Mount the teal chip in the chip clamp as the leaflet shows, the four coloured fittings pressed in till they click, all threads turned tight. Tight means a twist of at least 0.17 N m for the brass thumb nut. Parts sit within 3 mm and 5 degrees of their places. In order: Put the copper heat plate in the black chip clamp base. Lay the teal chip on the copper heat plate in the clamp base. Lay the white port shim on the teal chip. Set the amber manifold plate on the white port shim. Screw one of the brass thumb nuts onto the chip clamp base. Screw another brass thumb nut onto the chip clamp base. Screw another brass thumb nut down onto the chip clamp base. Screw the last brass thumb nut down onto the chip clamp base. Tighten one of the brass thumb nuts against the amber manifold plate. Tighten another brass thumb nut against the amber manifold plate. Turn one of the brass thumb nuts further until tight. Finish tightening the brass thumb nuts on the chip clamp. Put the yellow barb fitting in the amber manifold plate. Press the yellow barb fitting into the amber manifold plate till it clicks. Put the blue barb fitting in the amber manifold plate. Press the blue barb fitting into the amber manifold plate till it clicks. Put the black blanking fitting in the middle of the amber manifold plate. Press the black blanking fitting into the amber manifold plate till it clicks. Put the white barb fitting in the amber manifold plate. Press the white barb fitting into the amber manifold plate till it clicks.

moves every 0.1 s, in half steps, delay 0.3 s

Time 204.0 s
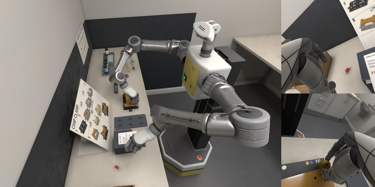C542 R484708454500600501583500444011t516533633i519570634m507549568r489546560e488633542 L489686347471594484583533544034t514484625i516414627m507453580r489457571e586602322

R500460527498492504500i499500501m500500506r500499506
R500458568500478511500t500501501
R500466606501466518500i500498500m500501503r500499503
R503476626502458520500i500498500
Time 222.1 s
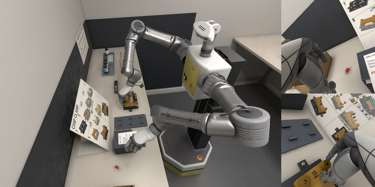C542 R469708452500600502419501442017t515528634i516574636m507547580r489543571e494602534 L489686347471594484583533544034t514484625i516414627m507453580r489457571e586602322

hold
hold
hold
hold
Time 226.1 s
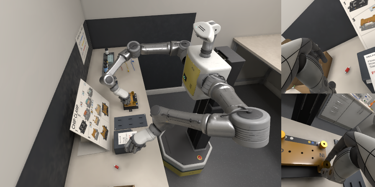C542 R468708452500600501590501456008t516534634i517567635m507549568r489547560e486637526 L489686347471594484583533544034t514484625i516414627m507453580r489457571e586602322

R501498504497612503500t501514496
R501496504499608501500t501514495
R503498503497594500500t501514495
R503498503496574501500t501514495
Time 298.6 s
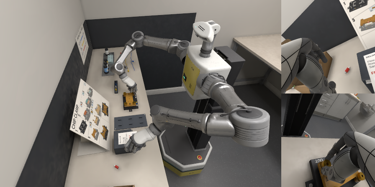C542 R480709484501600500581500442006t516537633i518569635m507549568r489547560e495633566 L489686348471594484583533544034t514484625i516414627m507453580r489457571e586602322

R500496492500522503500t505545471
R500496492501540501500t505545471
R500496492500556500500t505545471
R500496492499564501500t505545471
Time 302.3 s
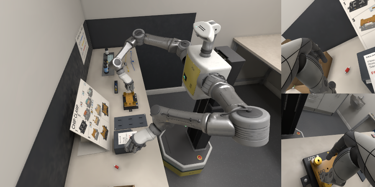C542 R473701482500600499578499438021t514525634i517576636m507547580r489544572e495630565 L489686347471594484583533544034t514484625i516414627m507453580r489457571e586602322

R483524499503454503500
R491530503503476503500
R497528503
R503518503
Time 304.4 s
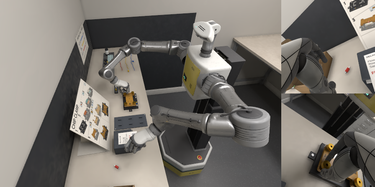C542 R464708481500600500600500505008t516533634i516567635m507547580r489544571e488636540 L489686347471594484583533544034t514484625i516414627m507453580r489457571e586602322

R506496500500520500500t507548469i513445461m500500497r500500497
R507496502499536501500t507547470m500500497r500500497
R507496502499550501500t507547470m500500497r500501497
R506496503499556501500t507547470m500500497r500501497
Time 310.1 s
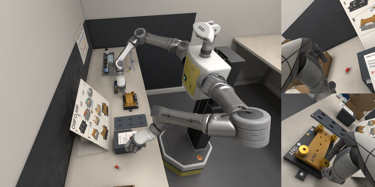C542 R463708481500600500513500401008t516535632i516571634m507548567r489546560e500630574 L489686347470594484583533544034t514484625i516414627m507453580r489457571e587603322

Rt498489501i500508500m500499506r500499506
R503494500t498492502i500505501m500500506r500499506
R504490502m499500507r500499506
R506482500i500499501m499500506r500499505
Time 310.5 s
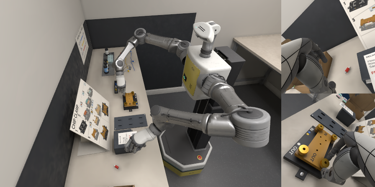C542 R463708481500600500512500401014t516532632i516576634m507548570r489546562e500630574 L489686347471594484583533544034t514484625i516414627m507453580r489457571e587603322

R507478499i500498500m500499505r500499504
R507474499i500497500m500500502
R507476499m500500502
R506484500
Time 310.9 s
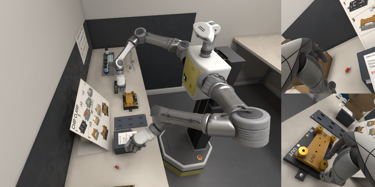C542 R463706481500600500512500401022t514526634i516579636m506547578r489544569e500629574 L489686347471594484583533544034t514484625i516414627m507453580r489457571e587603322

hold
hold
R501498501
R501498501
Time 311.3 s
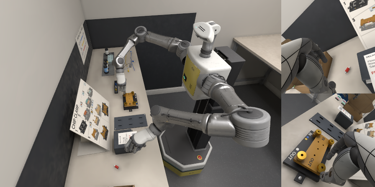C542 R464702481500600500512500401020t514526634i516577636m507547580r489544571e501627575 L489686347471594484583533544034t514484625i516414627m507453580r489457571e586603322

hold
hold
R501498501
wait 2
R506490500500494500500
R513484502500482500500
R525488504500460500500
R538498506500438500500
R549504506500422500500
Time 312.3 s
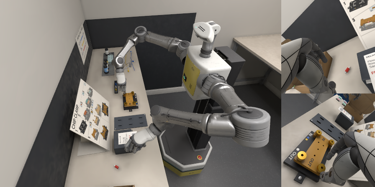C542 R464701481500600500516500401020t514526634i516577636m507547580r489544571e501627575 L489686347471594484583533544034t514484625i516414627m507453580r489457571e586603322

R552504506500416500500
R549504506500420500500e476508457
R541504506501430499500
R530516505501452499500
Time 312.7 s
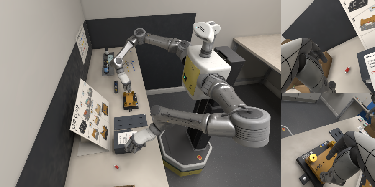C542 R472701482499600500557500418020t514526634i516577636m507547580r489544571e499630572 L489686347471594484583533544034t514484625i516414627m507453580r489457571e587603322

R520530504501472499500
R510532505
R504526504500496500500
hold
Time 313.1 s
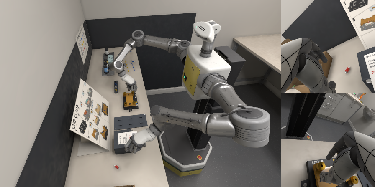C542 R479704483500600500586500449020t514526634i516577636m507547580r489544571e495631565 L489686347471594484583533544034t514484625i516414627m507453580r489457571e586602322

R503504500
hold
hold
Rt501502500i500498500
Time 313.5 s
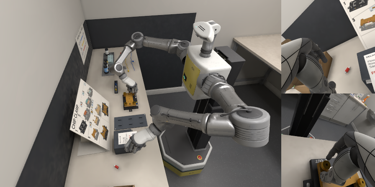C542 R480708483500600500588500452020t514526634i516577636m507547580r489544571e494634563 L489686347471594484583533544034t514484625i516414627m507453580r489457571e586602322

Rt501505500i500495500
Rt501505500i500495500
Rt501505500i500495500
Rt501504500i500494500
Rt501504500
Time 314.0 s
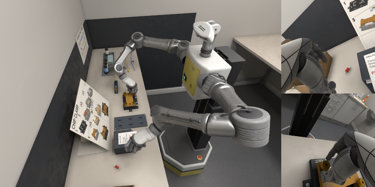C542 R480708483500600500588500452016t515529634i517574636m507547580r489544571e494634563 L489686347471594484583533544034t514484625i516414627m507453580r489457571e586602322

Rt500499500i500494500
Rt501511497i502488496m500500499
Rt504533486i506467485m500500497r500500498
Rt508551470i511452468m500500496r500500497
R501498504500502500500t509555465i512449463r500500497
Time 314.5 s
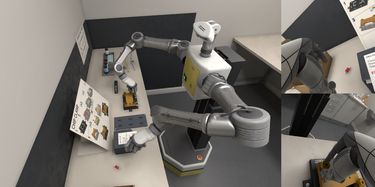C542 R480708483500600500588500452010t515532635i517569636m507547580r489544571e494634563 L489686347471594484583533544034t514484625i516414627m507453580r489457571e586602322

R503498503500510500500t509554465m500500497r500500497
R504496502500522500500t508552466i512448463m500500497r500500497
R506496500500538500500t508551467i512446463m500500497r500500497
R507496502500550500500t508550467m500500497r500501497
R511496503500556500500t507549468m500500497r500501497
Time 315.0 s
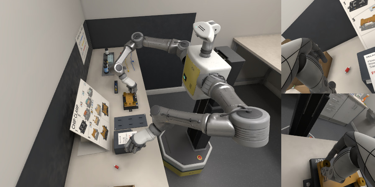C542 R480709483500600500587500452005t516536633i517568635m507547577r489544568e494634564 L489686347471594484583533544034t514484625i516414627m507453580r489457571e586602322

R513496505500554500500t507549468m500500497r500501497
R513496505499536499500t508550467i512448465m500500497
Rt508550466m500501497r500501498
Rt508550466
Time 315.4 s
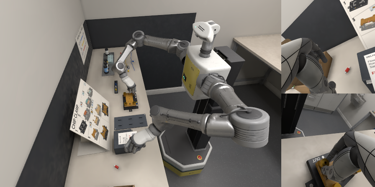C542 R479709482499600500567501426003t517538633i517568634m507547572r489545563e498633570 L488687347471594484583533544034t514484625i516414627m507453580r489457571e586602322

Rt507545468i512451466r500501499
Rt504535480i508462478
R522496506t501512495i502487495
R517496506t500499500i500501500r500499500
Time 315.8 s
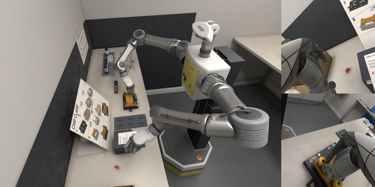C542 R477709482499600500555500416000t518544631i517563632m507548568r489546561e499632574 L488687347471594484583533545034t514484625i516414627m507453580r489457571e587602322

R510498507i500502500
R504498504t500502499i500502500
Rt500503499
R503500503t500501499i500501499
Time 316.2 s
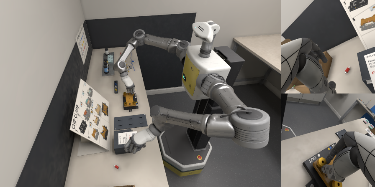C542 R477708481499600500555500416000t517540632i517563633m507548568r489546560e499632573 L489686347471594484583533544034t514484625i516414627m507453580r489457571e587602322

Rt499493500i500508500m500499503r500499503
Rt498487501i500513501m500500505r500499506
R506494503t498485502i500513502m500498508r500500507
R506490503t499492501i500505501m500499508r500499506
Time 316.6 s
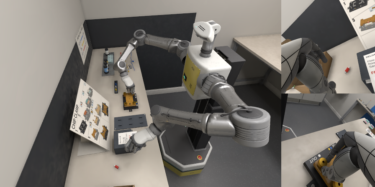C542 R477708482500600500555500416003t517539632i517567633m507548568r489545560e499633573 L489686348471594484583533544034t514484625i516414627m507453580r489457571e586602322

R510482505t500498501i500500501m500500506r500499505
R513478505i499497500
R511474503i499497500m500501502r500500502
R508476503i500497500
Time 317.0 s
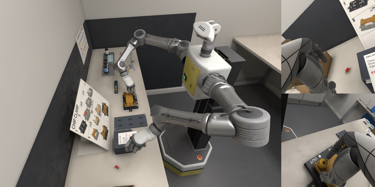C542 R478707482500600500555500416023t514525634i517581635m507546576r489544568e499632573 L489686347471594484583533544034t514484625i516414627m507453580r489457571e586602322

R506484503
hold
hold
hold
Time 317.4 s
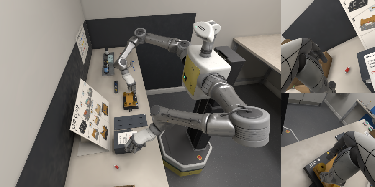C542 R480703483500600500555500416021t514525634i516578635m507547580r489543571e500630575 L489686347471594484583533544034t514484625i516414627m507453580r489457571e586602322

R501492501500490500500
R501486501500478500500
R501490501500452500500
R504498502501426501500
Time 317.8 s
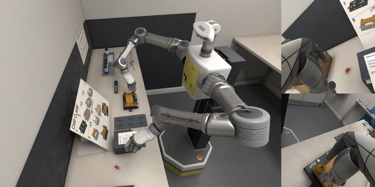C542 R480702483500600500555500416021t514525634i517576635m507547580r489544571e500629575 L489686347471594484583533544034t514484625i516414627m507453580r489457571e586602322

R503504500501414501500e462510424
R501506501500416500500
R501516501501436499500
R504526502503458500500
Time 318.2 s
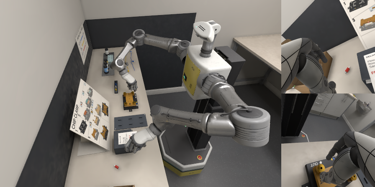C542 R480701483500600500583500444020t514525634i517576635m507547580r489544571e497631568 L489686347471594484583533544034t514484625i516414627m507453580r489457571e586602322

R504532502501478501500
R503528503
R503516503
R503506503
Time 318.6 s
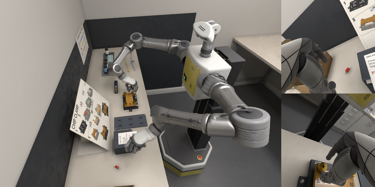C542 R480704483500600500598500480020t514525634i517576635m507547580r489544571e492633557 L489686347471594484583533544034t514484625i516414627m507453580r489457571e586602322

hold
hold
Rt500501500
Rt501505500i500496500
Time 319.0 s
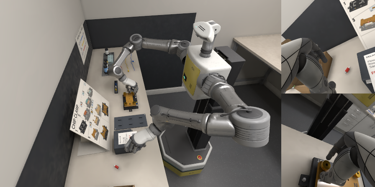C542 R480708483500600500599500483020t514525634i517576635m507547580r489544571e491635555 L489686347471594484583533544034t514484625i516414627m507453580r489457571e586602322

hold
Rt501504500i500496500
Rt501504500i500496500
Ri500496500
Rt501503500i500496500
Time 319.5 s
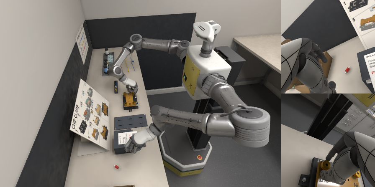C542 R480708483500600500599500483015t515530634i517573635m507547580r489544571e491635555 L489686347471594484583533544034t514484625i516414627m507453580r489457571e586602322

Rt500499500i500495500
Ri500495500
Rt502521493i503480493m500500499r500500499
Rt506543480i508461478m500500496r500500497
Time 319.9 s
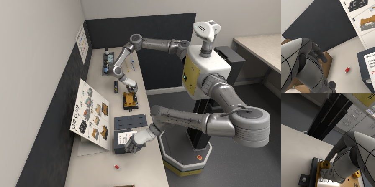C542 R480708483500600500599500483010t516532634i517569635m507547580r489544571e491635555 L489686347471594484583533544034t514484625i516414627m507453580r489457571e586602322

Rt509555465i512450462
R500498503500502500500t508553466i512451464m500500497r500500497
R501496501500510500500t508553466i512450464m500500497r500500497
R504496502500518500500t508550468i513447464m500500497r500500497
R507494502500528500500t507548469i513446463m500500497r500500497
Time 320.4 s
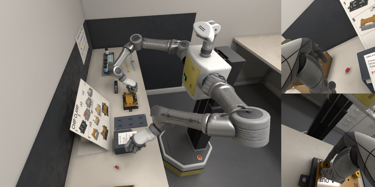C542 R480709483500600500599500483006t516534634i517566635m507548578r489544569e491635555 L489686347471594484583533544034t514484625i516414627m507453580r489457571e586602322

R507494502500536500500t507548469m500500497r500501497
R507496502499540499500t507548469m500500497r500501497
R507496502499538499500t507549469m500500497r500501497e513494532
R507496502499526499500t507549468i512446464m500500497r500501498
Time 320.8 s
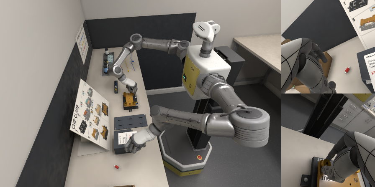C542 R479709483500600500596500472004t517538633i517569634m507548574r489544565e492635558 L489686347471594484583533544034t514484625i516414627m507453580r489457571e586602322

Rt507549468m500501497r500501498
R507496502500504500500t507549468r500501499
Rt507549468r500501499
R507496502500504500500t507549468
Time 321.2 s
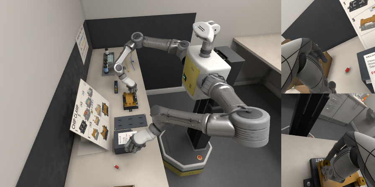C542 R479709483500600500587500450005t517538633i518569634m507548570r489545561e494634563 L489686347471594484583533544034t514484625i516414627m507453580r489457571e587603322

R507496502500512500500t507549468
R507496502500522500500t507549468
R507496502499530499500t507549468
R507496502499534499500t507549468
